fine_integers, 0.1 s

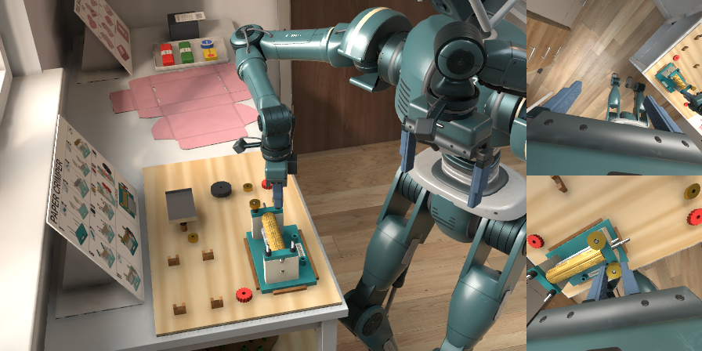R 312 -257 130, -1 0 -100, -69 -72 0, 24. L 405 217 478, 0 0 -100, 0 -100 0, 110. Base. Camera 1103 657 1065, -51 -63 -58, -75 66 -4
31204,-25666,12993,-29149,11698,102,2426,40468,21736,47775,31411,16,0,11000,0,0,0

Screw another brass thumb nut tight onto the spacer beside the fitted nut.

31275,-25599,12993,-25426,18412,81,1326,40485,21749,47778,31409,18,-2,11000,-17,-10,-1
